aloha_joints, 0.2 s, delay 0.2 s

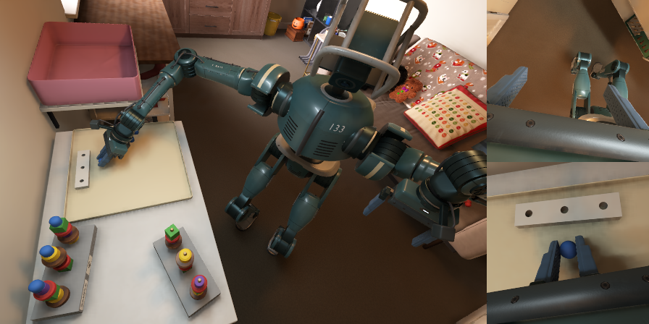R joints 83 79 -103 87 55 -41 -125, 527 -569 36, 57 -29 -77, -45 -89 0, 23. L joints 147 69 -108 121 -54 109 -125, 300 292 320, 0 0 -100, 0 -100 0, 110. Torso joints 298. Base. Camera 753 79 778, -60 -26 -76, -57 80 17
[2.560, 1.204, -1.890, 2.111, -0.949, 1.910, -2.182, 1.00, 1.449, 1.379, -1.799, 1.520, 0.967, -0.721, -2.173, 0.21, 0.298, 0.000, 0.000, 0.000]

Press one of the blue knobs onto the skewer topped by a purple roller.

[2.557, 1.207, -1.892, 2.115, -0.953, 1.907, -2.182, 1.00, 1.563, 1.366, -1.766, 1.690, 0.945, -0.936, -2.101, 0.00, 0.300, 0.000, 0.000, 0.000]
